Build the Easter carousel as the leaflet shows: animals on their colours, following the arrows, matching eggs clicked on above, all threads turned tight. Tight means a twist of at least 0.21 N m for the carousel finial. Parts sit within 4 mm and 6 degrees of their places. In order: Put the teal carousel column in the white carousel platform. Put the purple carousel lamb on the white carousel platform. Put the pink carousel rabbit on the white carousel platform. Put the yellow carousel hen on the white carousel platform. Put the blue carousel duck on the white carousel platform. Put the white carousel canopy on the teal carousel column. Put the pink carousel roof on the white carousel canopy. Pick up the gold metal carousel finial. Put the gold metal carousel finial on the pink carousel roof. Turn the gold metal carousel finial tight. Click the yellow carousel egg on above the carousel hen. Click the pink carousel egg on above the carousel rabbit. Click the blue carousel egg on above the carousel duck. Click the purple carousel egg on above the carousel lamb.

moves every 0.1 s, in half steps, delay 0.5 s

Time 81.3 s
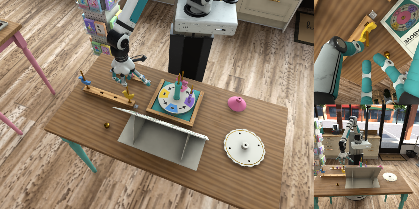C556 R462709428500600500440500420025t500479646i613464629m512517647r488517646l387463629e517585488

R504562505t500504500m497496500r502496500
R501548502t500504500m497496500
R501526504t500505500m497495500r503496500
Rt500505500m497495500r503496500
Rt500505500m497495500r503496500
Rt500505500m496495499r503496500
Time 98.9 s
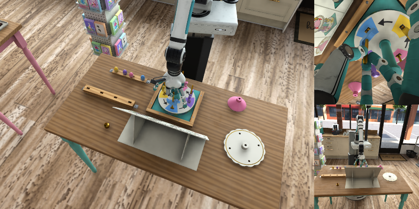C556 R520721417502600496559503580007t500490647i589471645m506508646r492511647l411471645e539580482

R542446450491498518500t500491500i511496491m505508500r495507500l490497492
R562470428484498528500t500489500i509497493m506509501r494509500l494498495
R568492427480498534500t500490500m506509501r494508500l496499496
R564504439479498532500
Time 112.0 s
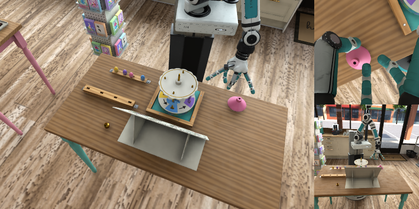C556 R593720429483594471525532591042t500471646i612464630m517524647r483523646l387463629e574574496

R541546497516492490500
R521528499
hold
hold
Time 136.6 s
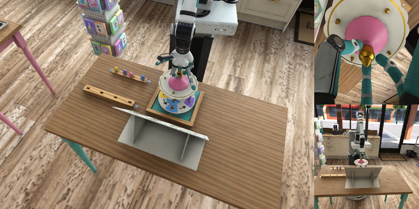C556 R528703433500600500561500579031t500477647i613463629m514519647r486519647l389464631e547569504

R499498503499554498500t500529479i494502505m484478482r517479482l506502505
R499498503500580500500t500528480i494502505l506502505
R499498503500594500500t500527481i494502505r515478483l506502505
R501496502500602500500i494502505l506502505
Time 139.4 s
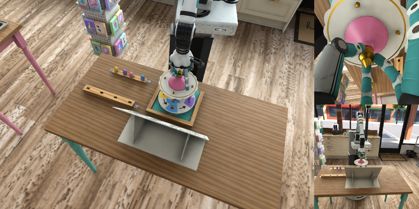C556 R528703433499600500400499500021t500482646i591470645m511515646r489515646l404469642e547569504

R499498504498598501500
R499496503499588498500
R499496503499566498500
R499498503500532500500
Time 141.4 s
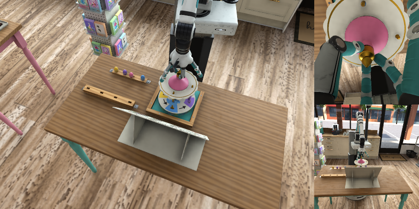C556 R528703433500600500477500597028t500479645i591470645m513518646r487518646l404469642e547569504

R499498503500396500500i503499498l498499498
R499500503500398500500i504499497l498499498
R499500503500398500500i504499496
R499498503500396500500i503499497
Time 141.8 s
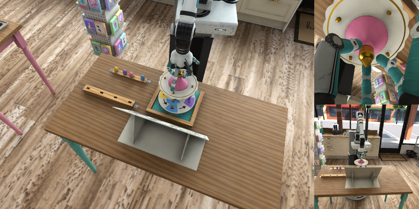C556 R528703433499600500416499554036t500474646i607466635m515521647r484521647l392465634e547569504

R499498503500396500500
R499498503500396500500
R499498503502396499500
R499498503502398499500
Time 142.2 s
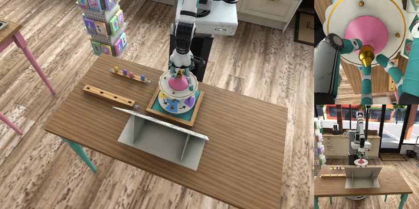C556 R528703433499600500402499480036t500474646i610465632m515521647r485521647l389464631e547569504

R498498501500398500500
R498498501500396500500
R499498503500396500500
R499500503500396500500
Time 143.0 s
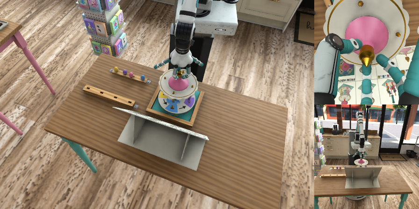C556 R527703433500600500508500400036t500474646i612464630m515521647r485521647l387463629e547569504

R501498502500396500500
R501498502500396500500
R499500503500396500500
R499500503500398500500
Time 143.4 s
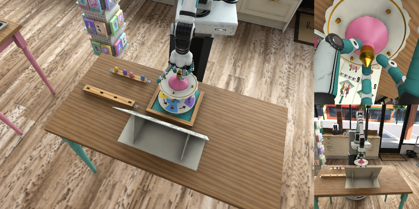C556 R527703433500600500582500442036t500474646i612464630m515521647r485521647l387463629e547569504

R499498503500400500500t500502500m499498500r502498500
R499498503500408500500t500505500m497495500r504495500
R499498503500426500500t500508500m495493500r505492500
R499498503500460500500t500505500m497496500r503495500
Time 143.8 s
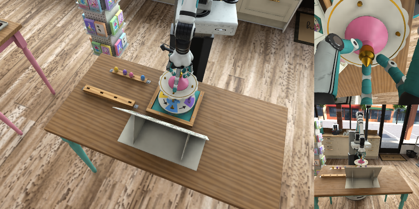C556 R528703433500600500599500516036t500474646i612464630m515521647r485521647l387463629e547569504

Rm497496500r504495499
R499500503497498499500t500507496i499500501m496494496r505494496l501500501
R499500503497506499500t500518489i495501504m490486490r511486489l504501503
R499500503500534500500t500528480i494502505m485479483r516479482l507502506
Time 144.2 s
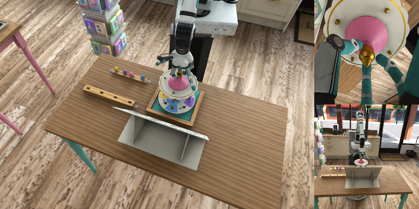C556 R528703433500600500562500578032t500476646i612464630m514520647r486519647l387463629e547569504

R499498503500564500500t500528480i494502505m485479483r517479482l506502505
R499496503500588500500i494502505m484481484l506502505
R499496503500600500500i494502505r515478483l506502505
R499496503500602500500i494502504m483481484l506502505
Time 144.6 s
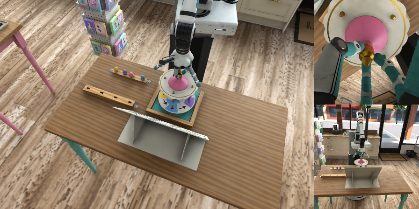C556 R528703433500600500547500588024t500480647i612464630m512516647r488515648l387463629e547569504

R499496503500604500500i494502504l506502504
R499496503500604500500i494502504
R499496503500604500500i493502504m482482484
R499496503498604501500t500526482l504501502
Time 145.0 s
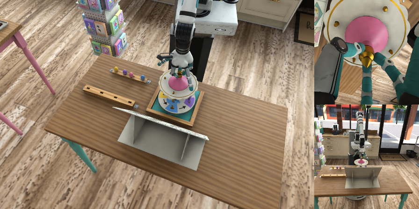C556 R528703433500600500579500561021t500482645i605466635m513514646r490515646l394465635e547569504

R499496503498604501500l505502503
R499496503500604500500i497501502l505502503
R499498503500604500500
R499496503500602500500
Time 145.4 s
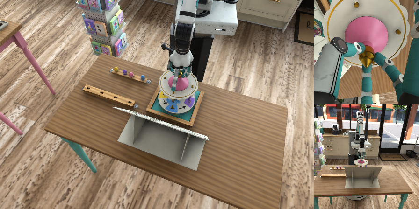C556 R528703433500600500599500489021t500482645i598468641m512514646r490515646l402468641e547569504

R499496503499602498500l502501501
R499498503499604498500i500500499
R499496503500604500500
R499496503500604500500
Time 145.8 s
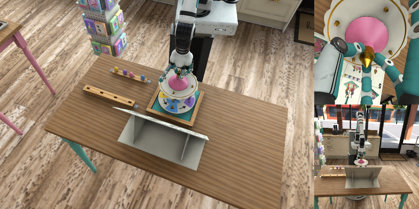C556 R528703433500600500563500422021t500482645i593470644m512515646r489515646l406469643e547569504

R499496503500604500500i498501501m482482484l502500500
R499496503500604500500
R499498503500604500500
R499496503498604501500
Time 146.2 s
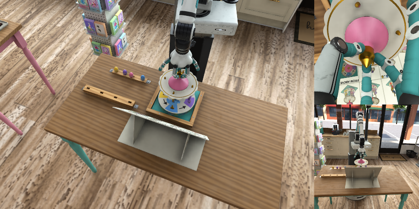C556 R528703433500600500491500400021t500482645i591470645m512515646r489515646l408470644e547569504

R499496503498604501500
R499496503500604500500
R499496503499604498500
R499496503500604500500
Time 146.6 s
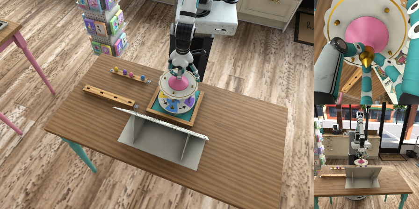C556 R528703433500600500424500435021t500482645i590471645m512515646r489515646l410471645e547569504

R499496503500604500500
R499496503498602501500
R499496503498604501500
R499496503500604500500
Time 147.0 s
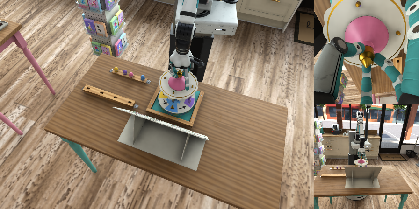C556 R528703433499600500400499507021t500482645i589471645m512515646r489515646l410471644e547569503

R499496503500594500500
R499496503500580500500
R499496503498552501500
hold
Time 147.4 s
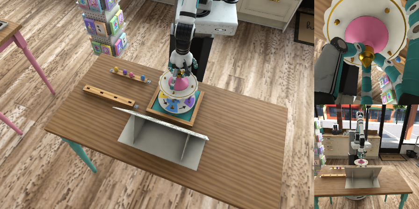C556 R528703433500600500434500575021t500482645i589471645m511515646r489515646l410471644e547569503

R499496503500504500500
hold
Rt500523485m485484487r514481486l500500501
Rt500510495m493493495r506492495l500500501
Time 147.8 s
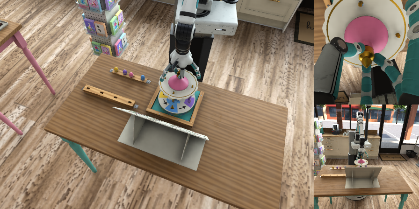C556 R528703433500600501497499600021t500482645i589471645m511515646r489515646l410471644e547570503

Rt500499500m500500501r500499500l501500500
Rm500501500r500501500l501500500
R499498503500498500500m500500499
R499500503500476500500t500500499m500500499r500500499
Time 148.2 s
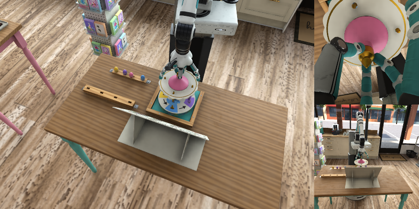C556 R527703433500600501507500600021t500482645i589471645m511515646r489515646l410471644e547569503

R499500503500448500500t500498499i502499499m501502499r499501499l498500499
R499498503500424500500t500496499m503504499r498503499
R499498503500408500500t500496500m502503500r498504499
R499498503500402500500t500498501i506498497r498503500l494498497
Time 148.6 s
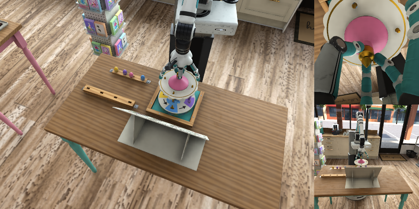C556 R527703433500600500506500600025t500479646i589471645m513516647r488517647l411471645e547569503

R499498503500400500500t500499501i513496492m501501501l486495492
R499498503500400500500i515495491l484495490
R499498503500400500500i514495490l486496490
R499498503500400500500t500499500i510497492m500501500l491497492
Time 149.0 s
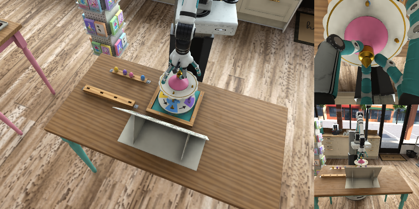C556 R527703433499600500464499593031t500477645i590471645m514519645r486518646l410471644e547569503

R499500503500400500500l494498495
R499500503502400499500
R499498503502400499500l498499498
R499498503500400500500
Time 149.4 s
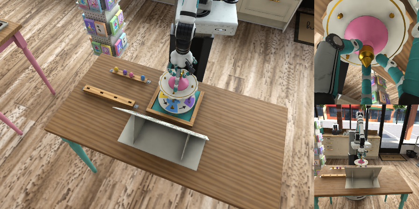C556 R527703433499600500410499544035t500475646i604466637m515520646r485521646l396466636e547569504

R499498503500400500500
R499498503500400500500
R498498501500402500500i505498495
R499498503500410500500t500503500m498497500r502497500
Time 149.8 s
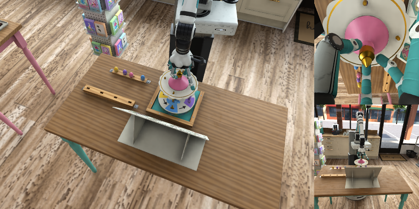C556 R528703433499600500404499471036t500474646i608465634m515521646r485521646l388464630e547569504

R499498503500424500500t500507500m496494500r505494500
R501500502500452500500t500510500m494492500r506492500
Rt500502499m499498499r501498499
R499498503t500510494i502500498m494491494r506492494l503501503
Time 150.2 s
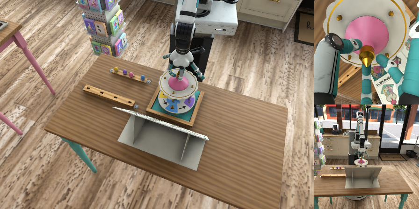C556 R527703433499600500450499414036t500474646i608465634m515521646r485521646l387463629e547569504

Rt500521486i499500501m489484488r512485488l505502505
R499498503500524500500t500527481i496501503m485479484r516480484l506502505
R499498503500556500500t500525482i495502504r515481485l506502505
R499496503500582500500t500525483i495502504r514480485l506502505
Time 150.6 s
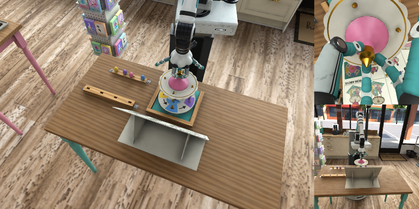C556 R528703433499600499494499400024t500480647i609464633m512517647r488516647l387463629e547569504

R499496503499598498500i494502504l506502505
R498496501499604498500i494502504m484480484l506502504
R498496501500606500500l506502504
R499496503500606500500i495502503l506502504
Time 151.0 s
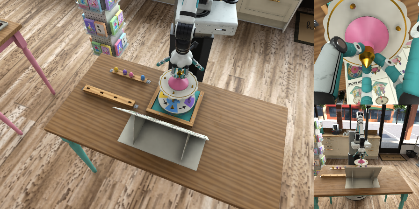C556 R528703433499600500481500402021t500482645i606465635m512515646r489515645l393465634e547569504

R499496503498606501500l506502504
R499496503498606501500
R498496501500606500500i496501502m484481484l502501501
R498496501500606500500
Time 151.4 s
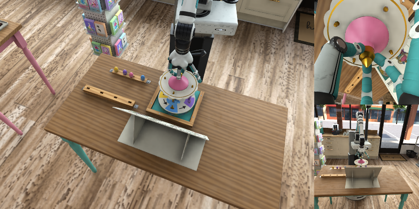C556 R527703433500600500421500439021t500482645i599468640m512515645r490515645l400467639e547569504

R499496503500604500500
R499496503497596499500i497501501r513480485l502500501
R498496501498586501500
R498496501500576500500
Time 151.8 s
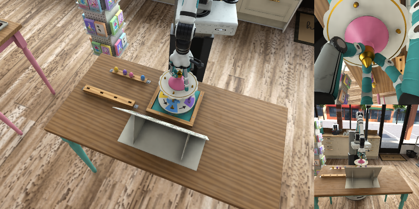C556 R528704433499600500401499513021t500482645i595470643m512515645r490515645l406469643e547569504

R499496503500568500500
R499496503500562500500
R499496503500556500500i499500500m482482484r510478485
R497496503500550500500
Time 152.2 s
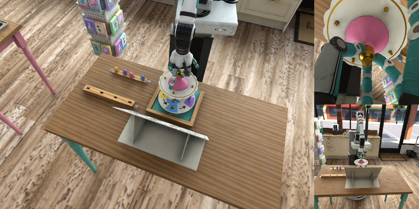C556 R528704433500600500430500571021t500482645i592470644m512515645r490515645l406470643e547569503

R497496503498544501500
R497496503498530501500m480484484r508477485
hold
Rt501524483m479484484r507476485
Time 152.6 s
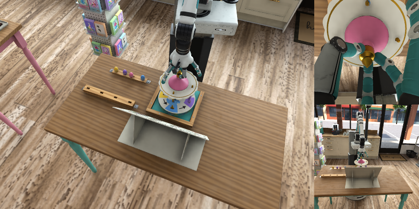C556 R528704433500600501480499598021t500482644i590471645m514514645r492517645l408470644e547569503

hold
Rt501521486m483486487r507479487
R499496503t500509495m492494496r503491496
Rt500499500m501500500r501500500
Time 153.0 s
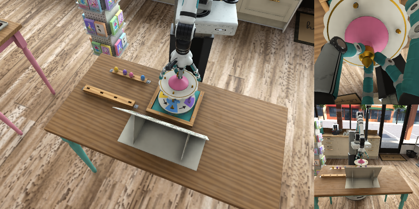C556 R528704433499600500506500600021t500482645i589471645m514513645r492517645l408470644e547569504

Rm500501500r500501500
R499498503500500500500r499500500
R499498503500480500500t500500499m500501499r499500499
R499498503500456500500t500499501i519494489m497501500r497497500l485495490
R499498503500444500500t500509496i521493487m492494496r503490496l483495488
R499498503500442500500t500519489i512496493m486486490r509482490l490497493
R499498503500460500500t500526482i497501502m484480484r514478484l502501501
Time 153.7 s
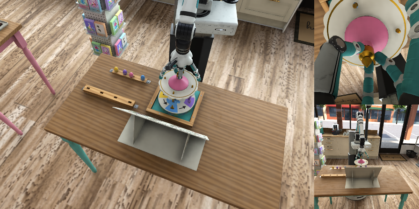C556 R528703433499600500506500600025t500480645i589471645m515514646r492519646l408470644e547569504

Rt500525483m487480485r516480484l506502504
Ri494502504r518481484l506502504
Ri494502504m489480486r519482484l506502504
R501498504500510500500i493502504l507502504
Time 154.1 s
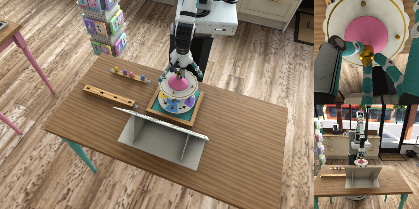C556 R528703433499600500480500598024t500480645i603466637m513516646r489517646l397466638e547569504

R501498504500520500500i494502504r519482484l507502504
R501498502499526498500i495502503l507502504
R501498502499530498500
R499498503500530500500
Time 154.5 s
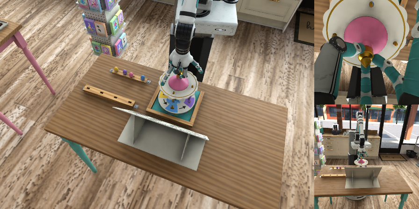C556 R527703433499600500463500593021t500482644i601467639m510515645r487515645l399467639e547569504

R499498503500526500500
R498498501500522500500i499500500m483483486r513480485l501501500
R498498501500520500500
R496498501500520500500i498500500m481483485
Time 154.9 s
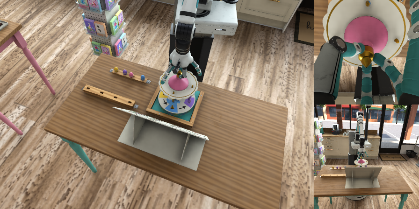C556 R527703433500600500474500597021t500482644i594469643m512514645r490516645l407470643e547569504

R496498501500518500500i498501501r510479486
R497498503500512500500
hold
Rr509478485
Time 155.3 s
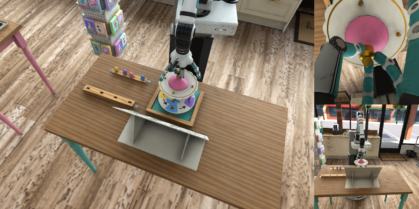C556 R528703433500600500494500600021t500482644i592470644m515513645r493517645l410471645e547569503

hold
Rm480484484r508477485
hold
hold
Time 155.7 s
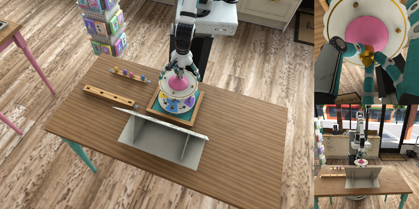C556 R528703433500600501505499600021t500482644i590471645m515513645r494518645l411471645e547569503

hold
Rm479485485r508477485
hold
Rt500521487m483486488r507480488
Rt500509496m492494496r503491496
Rt500499500m501500500r501500500
Rr500501500
Rt500500499m500501499
Rt500500499r499500499
Rt500499499m501502500r498501499
Rm501502500
Rt500499500r499501500
R501496502
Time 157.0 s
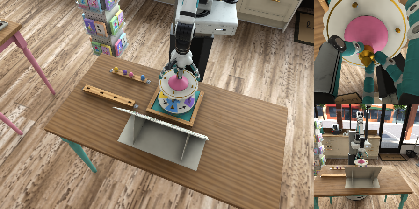C556 R528703433500600500506500600025t500479645i589471645m516513646r493519646l411471645e547569503

R501480502
R499458503i504499498m500502500r499501500l496499498
R494440506497500499500t500499501i513496492m499503501r496501501l486495492
R485430511t500497501i515495491m500505501r494501501l484495491
R456440527490504495500t500496501i515495490m500505501r494502501l487496492
R427462546480506490500t500496501i512496491l489496492
R412488557470506487500i508497493
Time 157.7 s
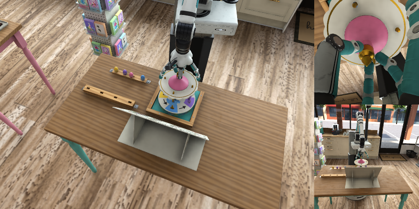C556 R528702433500600501507499600029t500478644i589471645m517515645r491520645l411471645e548569504

R412506557465508489500t500499501l495498495
R419518553463510491500i503499498l497499497
R424524551465510495500
R427528548466510499500
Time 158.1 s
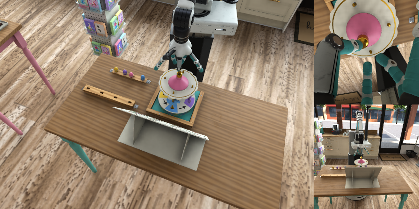C556 R524689436501600497508503600035t500475645i604467637m516520646r486521646l395466636e550566516

R429532547466510501500l497499497
R422536549470512504500i501499499l497499497
R415544554475514508500i502499498
R409548556484516510500
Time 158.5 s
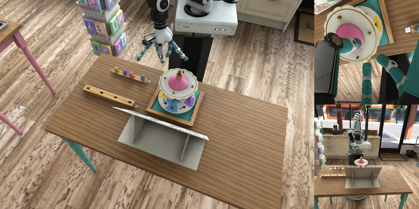C556 R506689447510595472515527595039t500473647i612464630m516522646r484523646l390464632e551565525

R407552556495518510500i501500499
R405554557510518509500
R408558554521516506500
R417556547530514502500
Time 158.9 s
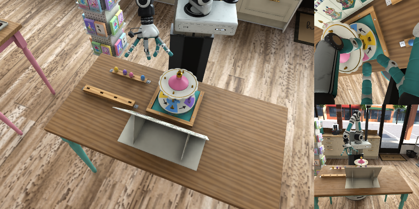C556 R492694455508587451522547586039t500473647i611464631m516522646r484523646l389464631e544566523

R427552539535512499500
R437544532535510499500
R446540527531508498500
R451538523530506496500
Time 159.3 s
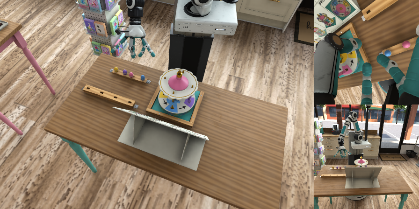C556 R469707469495583444530555578039t500473647i613463629m516522646r484523646l389464631e527570521

R455542523530506494500
R453552524531506492500
R451564525531506492500
R460566520525504494500
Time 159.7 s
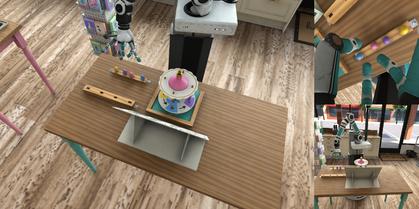C556 R453719479492593465538536585039t500473647i613463629m516522646r484523646l389464630e513576517

R475560513517502494500
R490538508509502497500
hold
hold
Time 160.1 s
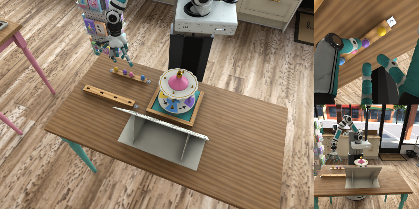C556 R442729485496599486543514589039t500473647i613463629m516522646r484523646l389464630e502584512

hold
hold
hold
R504500501
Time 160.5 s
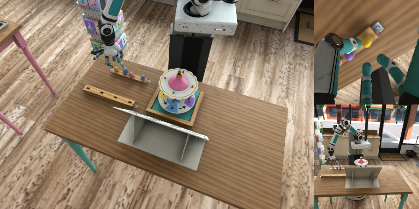C556 R436741488501600500546500589039t500473647i613463629m516522646r484523646l389464630e491595508

hold
R504498501
hold
hold
R502526499
